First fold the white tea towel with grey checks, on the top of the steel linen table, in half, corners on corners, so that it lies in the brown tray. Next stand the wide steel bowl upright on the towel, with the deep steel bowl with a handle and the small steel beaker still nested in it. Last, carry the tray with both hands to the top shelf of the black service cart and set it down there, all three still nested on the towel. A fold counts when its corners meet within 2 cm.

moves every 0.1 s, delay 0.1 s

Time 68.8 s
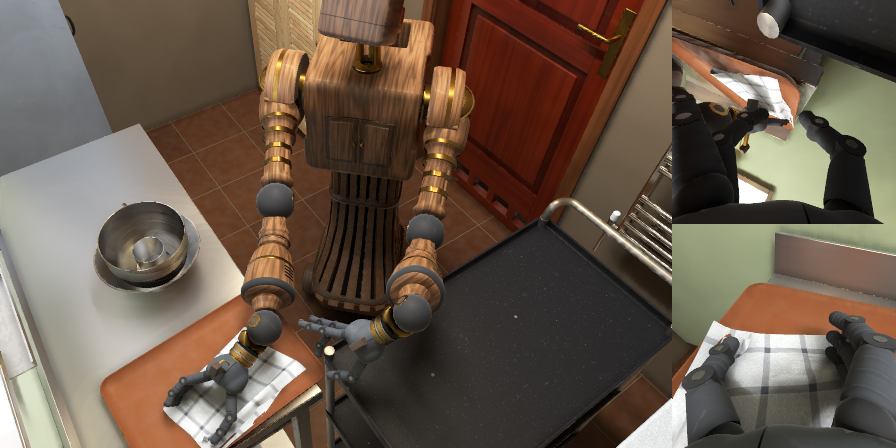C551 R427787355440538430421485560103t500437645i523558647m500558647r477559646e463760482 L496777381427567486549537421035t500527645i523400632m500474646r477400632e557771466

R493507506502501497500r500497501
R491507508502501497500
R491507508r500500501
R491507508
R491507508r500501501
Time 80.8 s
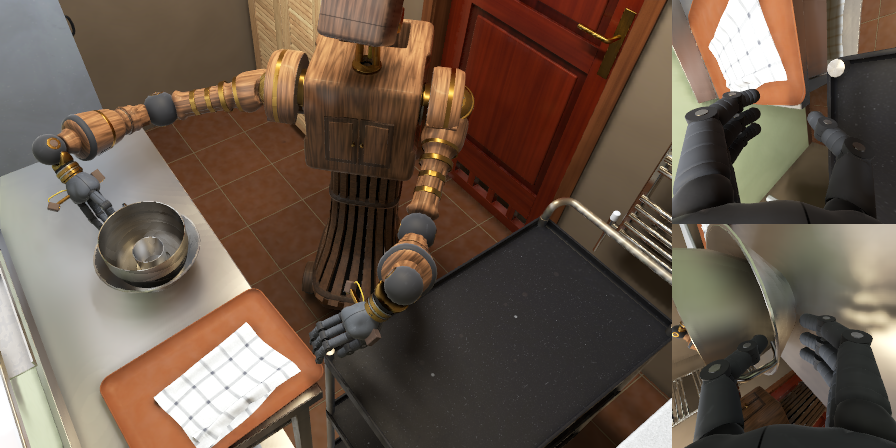C551 R359772475560564453450577540036t500472645i523526647m500526647r477525647e375754568 L498771386439576479573565521056t500538645i523464647m500464647r477464647e553772468

R504510498t500505500i500495500m500495500r500495500
R503507498t500505500i500495500m500495500r500495500
R503504498t500500499i500495500m500495500r500495500
Rt500499500i500495500m500495500r500494500
R501499499t500499500i500495500m500495500r500494500
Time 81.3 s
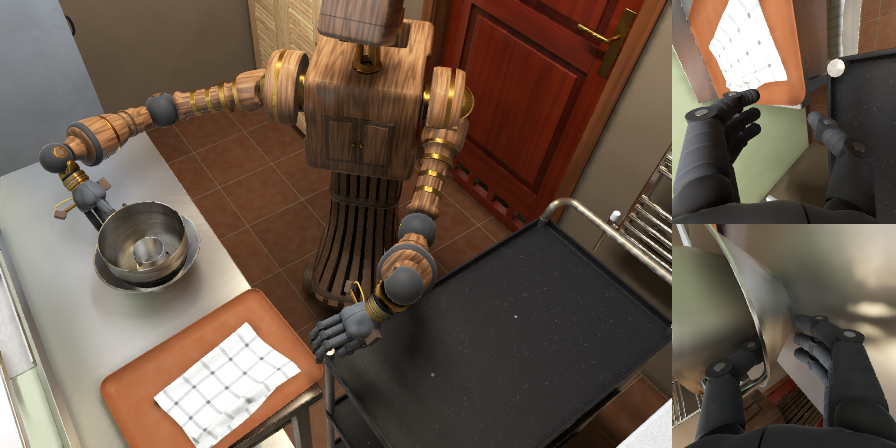C551 R362777473560564453450577540024t500477645i523519647m500519647r477518647e375756569 L498770386439576479573565521056t500538645i523464647m500464647r477464647e553772468

R502497499i500495500m500495500r500494500
R502497499i500494500m500495500r500494500
R502497499i500494500m500495500r500494500
R502497499i500494500m500495500r500494500
Ri500494500m500495500r500494500
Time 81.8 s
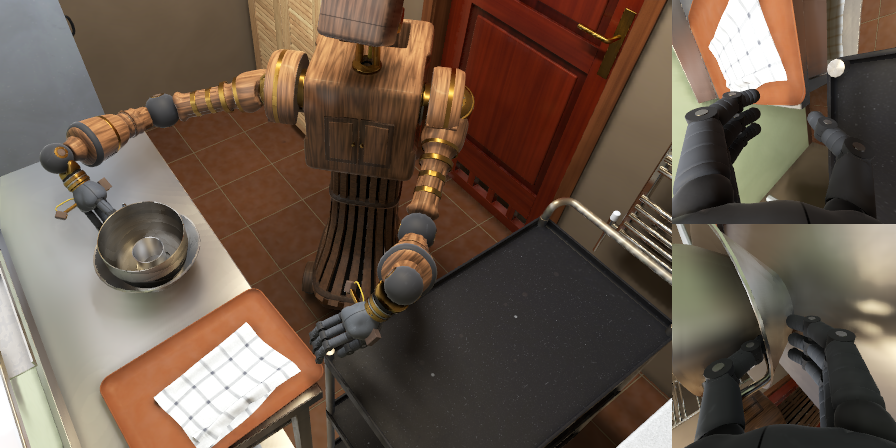C551 R362776472560564453450577540019t500475645i523511647m500512647r477510647e375756569 L498770386439576479573565521056t500538645i523464647m500464647r477464647e553772468

Ri500495500m500495500
Rt500502499i500499499m500499499r500499499
Rt500508498i500497498m500497498r500496498
Rt500503500i500499500m500497500r500499500
Rt500504501
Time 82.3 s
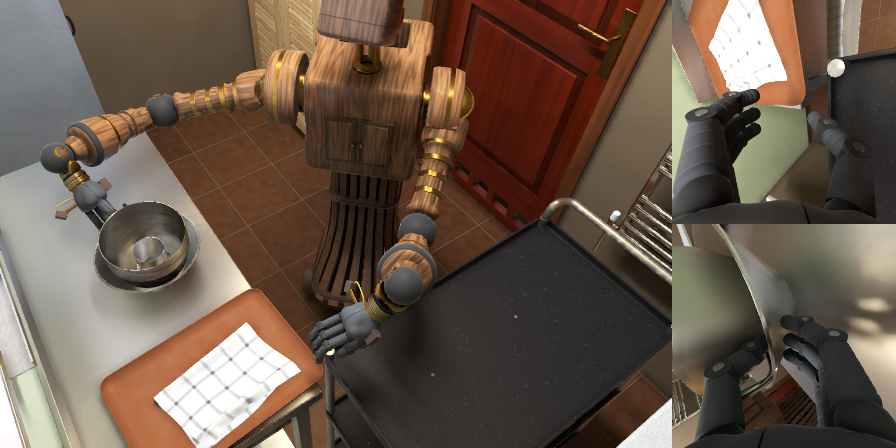C551 R363775472560564453450577540010t500479644i523505646m500506646r477504646e375756569 L498770386439576479573565521056t500538645i523464647m500464647r477464647e553772468

Rt500503501
Rt500504500i500499500
Rt500505500
Rt500505500
Rt500505500
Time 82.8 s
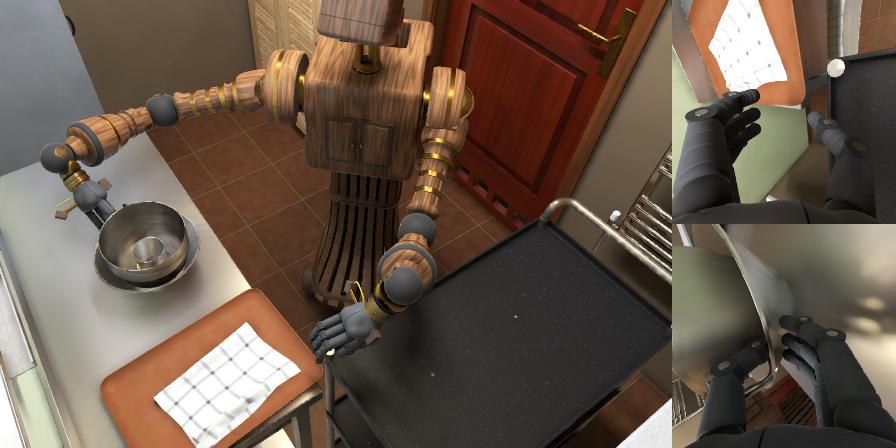C551 R363775472560564453450577540003t500483645i523504647m500504647r477504647e375756569 L498770386439576479573565521056t500538645i523464647m500464647r477464647e553772468

Rt500505498i500497499m500497499r500496499
Rt500514493i500492496m500492496r500492496
Rt500522488i500488494m500488494r500487493
Rt500523488i500488494m500488494r500487493
hold
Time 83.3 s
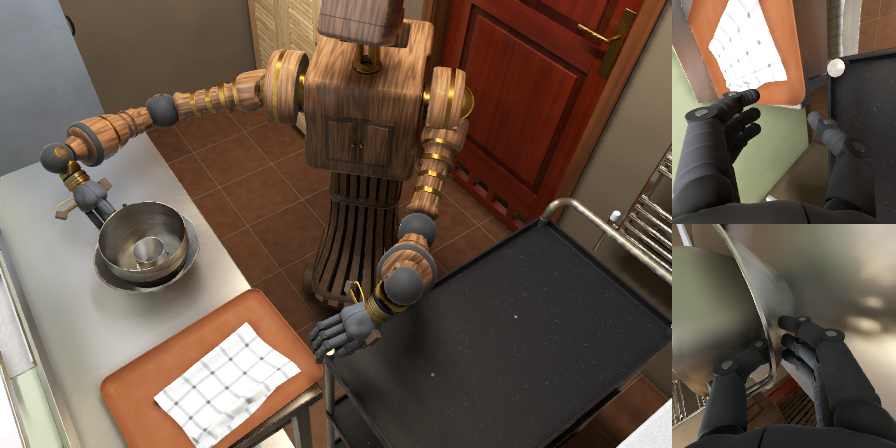C551 R363775472560564453449577540000t500486644i523502646m500502646r477502646e375756569 L498771386439576479573565521056t500538645i523464647m500464647r477464647e553772468

Rm500488495
hold
hold
R499491501498500497500
R499483501496500494500
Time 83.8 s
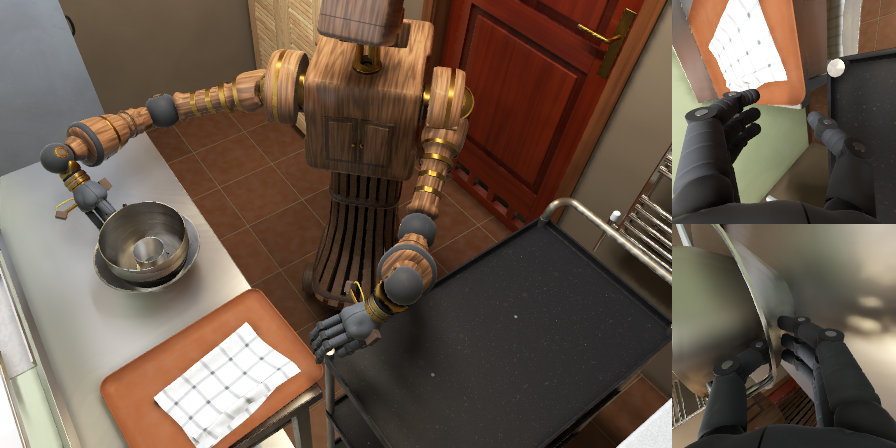C551 R363775472560565453449576540000t500486644i523502646m500502646r477502646e375756569 L498771386439576479573565521056t500538645i523464647m500464647r477464647e553772468

R500477501494500493500
R501475500494500492500
R504473496493500491500
R508473490492499491500
R515478482493499492500i500487494m500486493
